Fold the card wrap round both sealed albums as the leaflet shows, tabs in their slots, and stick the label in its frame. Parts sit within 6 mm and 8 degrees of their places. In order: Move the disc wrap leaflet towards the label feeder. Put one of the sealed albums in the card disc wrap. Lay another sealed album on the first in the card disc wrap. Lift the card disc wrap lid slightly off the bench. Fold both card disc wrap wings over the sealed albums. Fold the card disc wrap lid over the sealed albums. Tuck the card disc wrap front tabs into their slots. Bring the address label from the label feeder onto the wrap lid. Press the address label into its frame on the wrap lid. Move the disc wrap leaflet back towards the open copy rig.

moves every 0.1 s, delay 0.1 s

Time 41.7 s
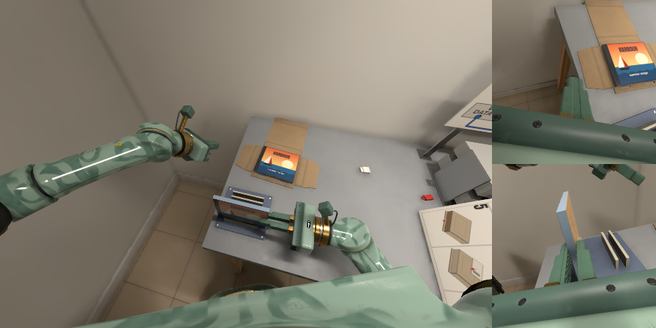C553 R511619296404510527527501596010e590605214 L477615352549567556575500434000e395569276 E491553

hold
R500493499
R500484499
R500473500
R501468501
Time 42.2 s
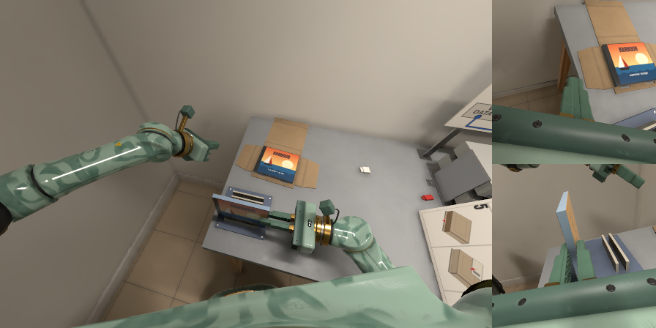C553 R511616296404511527527501596010e591605214 L477615352549567556575500434000e395569276 E491553

R505477509494502502500e501502506
R508489517486503503500e498505512
R509496520483503503500e499506515
R510498520483504503500
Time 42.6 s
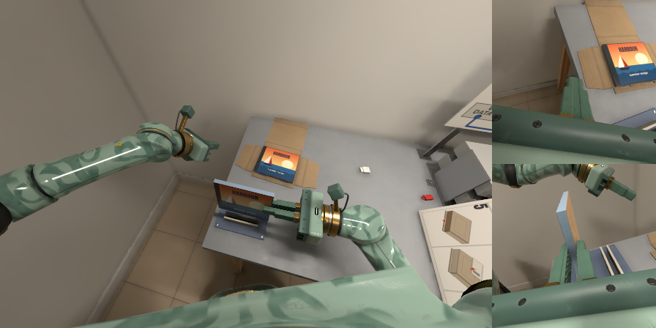C553 R513607300405512528529511595010e593605217 L477615352549567556575500434000e395569276 E491553

R511498520484504503500
R511499520484503503500
R512500521483503503500
R513500522483504503500
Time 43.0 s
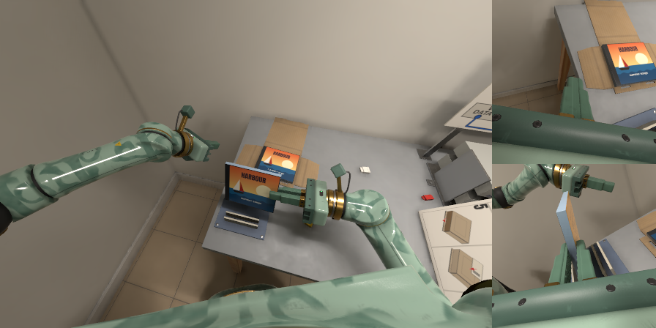C553 R518606309405515529532537587010e593607224 L477615352549567556575500434000e395569276 E491553

R513501522484504503500
R513502522484504503500
R513502522483504503500
R513503522483504503500e500501520
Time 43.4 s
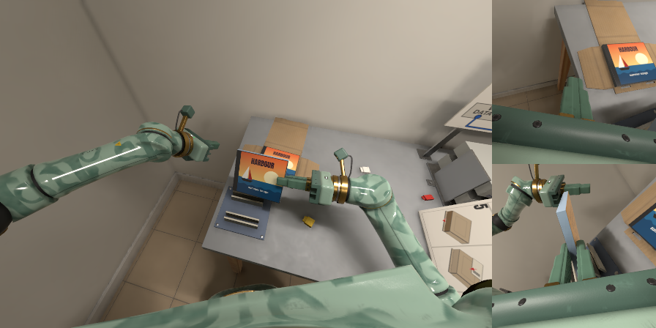C553 R524607319406518530535559573010e595608233 L477615352549567556575500434000e395569276 E491553

R513504522484503503500e500501520
R513504522484503503500e502499521
R513504521483504502500e502498520
R512505520483504502500
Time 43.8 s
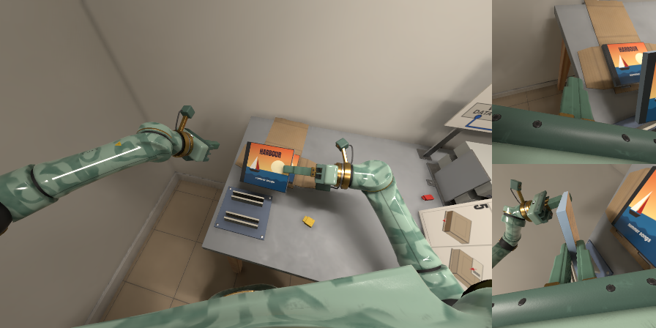C553 R530608329407521529534578553010e596608242 L477615352549567556575500434000e395569276 E491553

R512506520484504503500
R512507519484504503500
R512507518483504503500
R511507516483503503500
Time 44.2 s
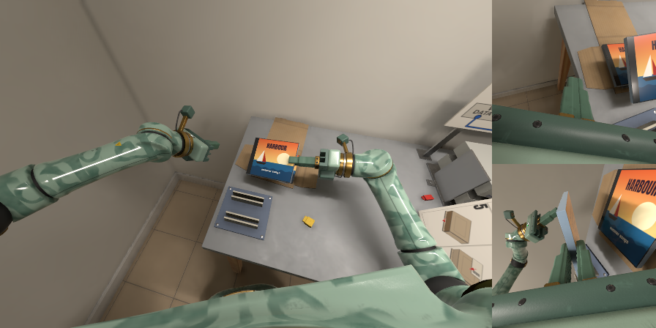C553 R535611338407525529533590529010e597607250 L477615352549567556575500434000e395569276 E491553

R510508515484503503500
R509509514484504502500
R509512514484504502500
R509513513486503502500
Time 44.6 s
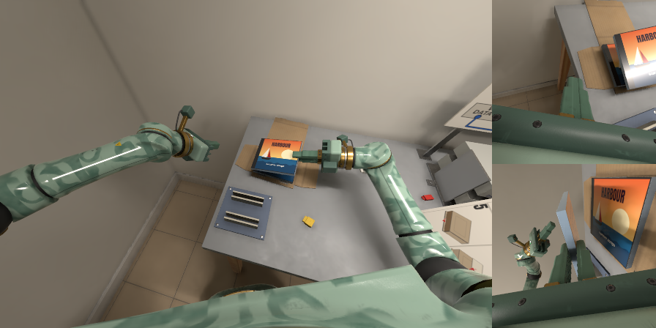C553 R540615345408528526530595503010e597605258 L477615352549567556575500434000e395569276 E491553

R505508508492502502500
hold
hold
hold
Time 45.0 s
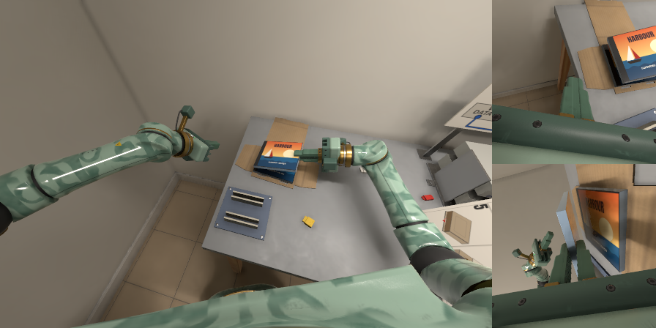C553 R542619348408529525527596489010e597604262 L477615352549567556575500434000e395569276 E491553

R500505500500500500500
R499510500
R499509499
R500506499500500500524
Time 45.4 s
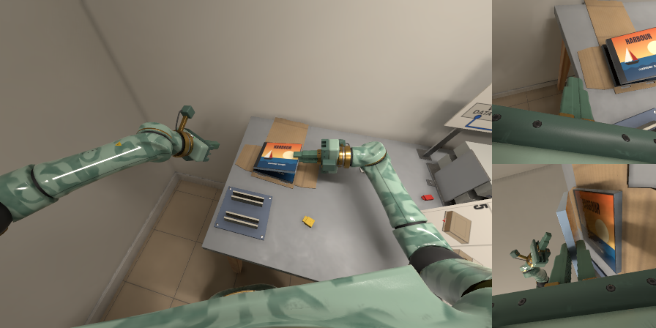C553 R542621349408529525527596489010e597604262 L477615352549567556575500434000e395569276 E491553

hold
hold
hold
R499500500499500499500
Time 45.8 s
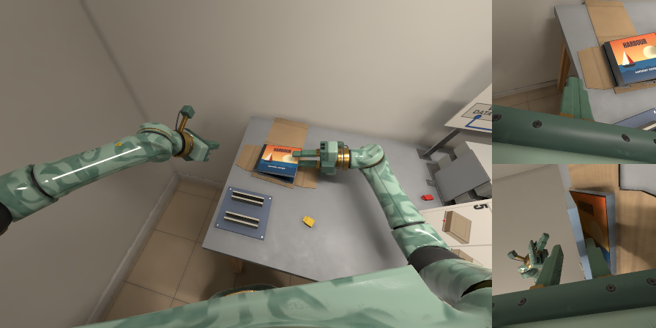C553 R542623348408529525527596489034e596604262 L477615352549567556575500434000e395569276 E491553

R499503500497500494500e500500501
R500506500496500489500
R500507500495500487500
R501507499495500487500
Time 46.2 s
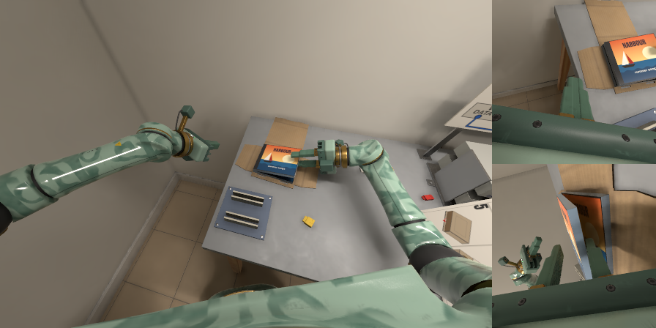C553 R542625349412540524538591484034e597604263 L477615352549567556575500434000e395569276 E491553

R504504498497500490500
R507501498498500494500
R508500497498500496500
R509500497498500495500
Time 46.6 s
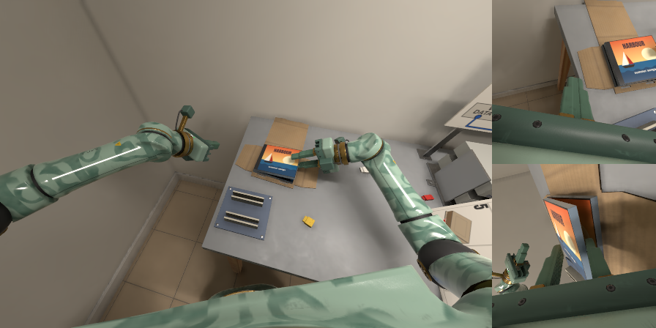C553 R544627348418553521549585480034e600601264 L477615352549567556575500434000e395569276 E491553

R510501497496500490500
R509501496495500487500
R505501497496500491500
hold
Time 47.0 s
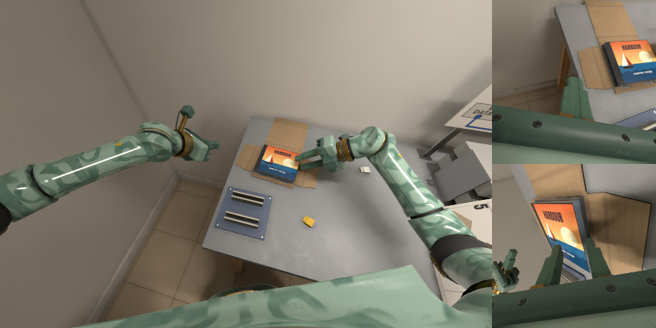C553 R547627347427565518561575475034e605597266 L477615352549567556575500434000e395569276 E491553

hold
hold
R503489503502494496500 L518492503500499500500
R506480507504489493500 L536485506500497500500
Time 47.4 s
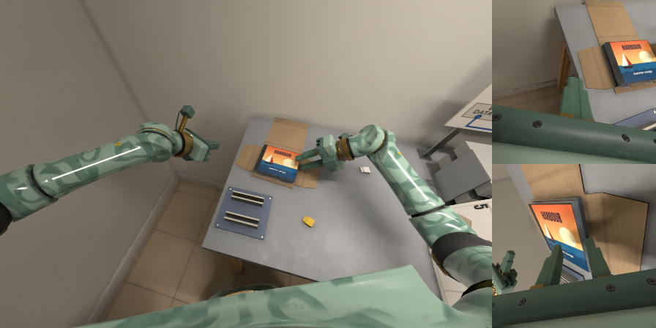C553 R548627347428567517563574476034e606597267 L478615352548567556576500435000e395569276 E491553

R508480510504487492500 L543483507499497501500
R508483510504485492503 L543482506499497501500
R508483511505485491500 L542481506500497500500
R507484511505485491500 L541483506500497500500
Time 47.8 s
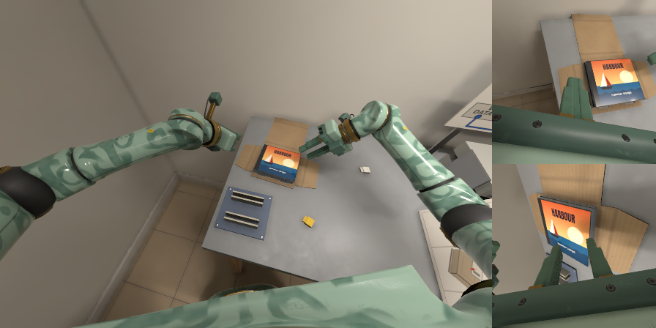C553 R551618351434575507575566495037e609588277 L497607356545568558579500438000e408569285 E491553

R508485513505485492500 L542482506499497500500
R509486515505485492500 L542483506499497500500e542494515
R509486515505485491500 L542482507500497501500e543493512
R508486515505485491500 L542482506500497501500
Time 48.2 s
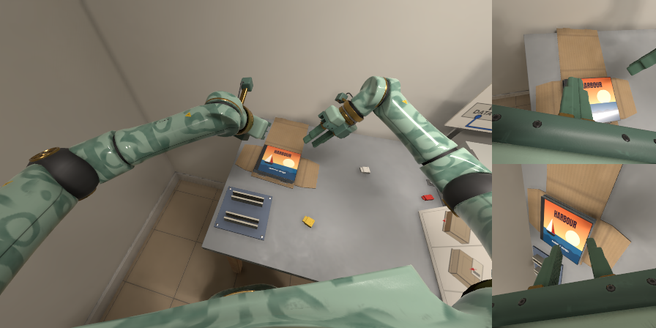C553 R554612357444583499581555518037e609578288 L516600359542569559581500442000e425566293 E491553

R508487516505485491500 L542482506500497500500
R509487517504485491500 L538484506500496500500
R509488517505485491500 L523490503
R508489517505486491500 L507496500500499500500
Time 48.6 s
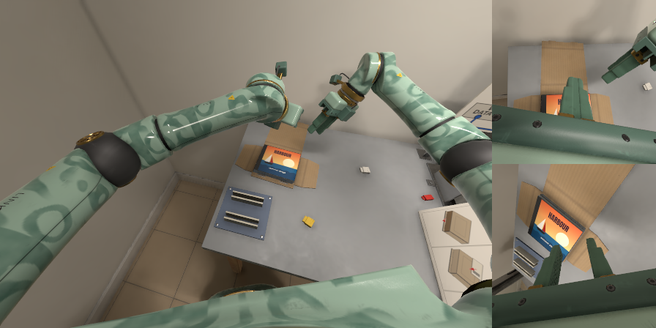C553 R558606365457590493581542541037e605567299 L533592362539569561584500446000e445561297 E491553

R507489517505485491500
R508490517505485491500
R509491516505485491500
R508491516505485491503
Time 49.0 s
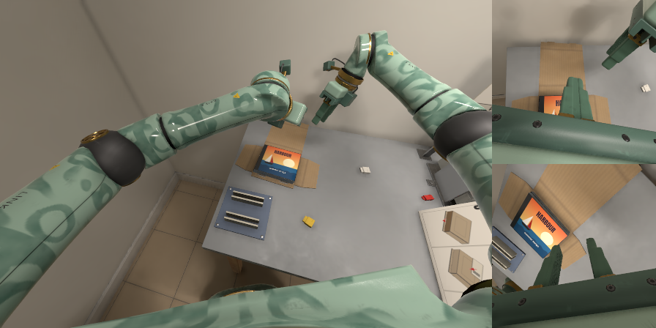C553 R562602372471595492574527562037e599557307 L534592362539569561584500446000e447560297 E491553

R507492515505486491500
R506492514505485491500
R506493513505485491500
R507494512505485491500
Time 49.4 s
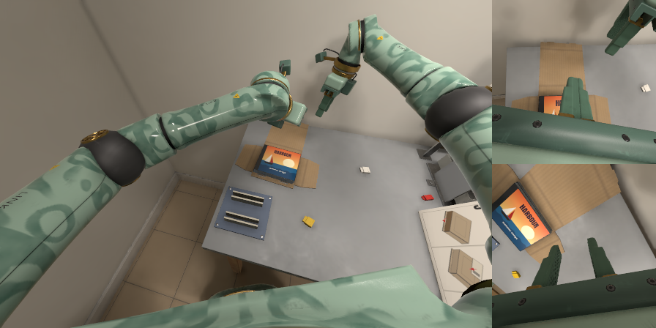C553 R565599379487599494560513579040e592550312 L534592362539569561584500446000e447560297 E491553

R506495510505485492500
R504496508505486492500
R503498505503492495500
R501498501
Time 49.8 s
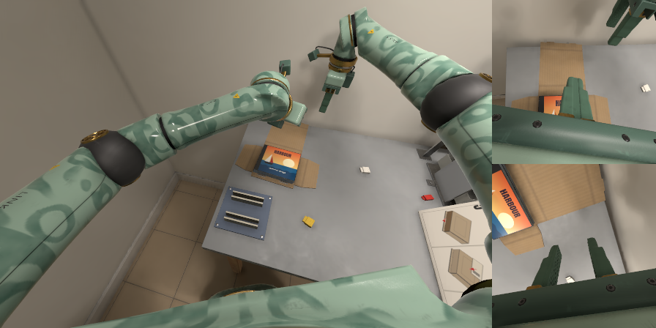C553 R567597384500600500543501590040e588546314 L534592362539569561584500446000e447560297 E491553

hold
R500499499500500500500
hold
R500500500 L500500500
R500505500e502500501 L500504500e500504501
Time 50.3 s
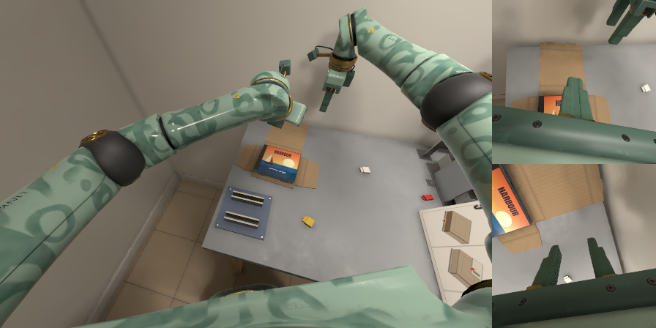C553 R568597384500600500542500591040e588546314 L534592362539569561584500446000e447560297 E491553

R499512499e505504502 L500512500e498511503
R500519499e507511503 L500519500e497517505
R500524500e507516503 L500524500499500500500e497520506
R500525500500500500500e506518503 L500525500e497522506
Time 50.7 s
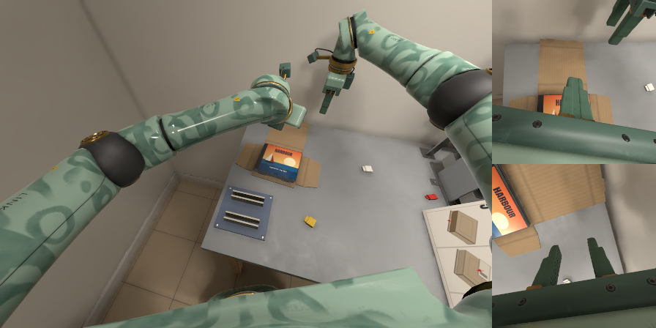C553 R568598382500600500542500591040e590544313 L534593361539569561584500446000e447560297 E491553

R500521499e507517504 L500522499e497522506
R500519499e507516503 L500519499e497520507
R500518499500500500500e507516503 L499518500e497520507
R500518499e506517504 L500517500e497520507
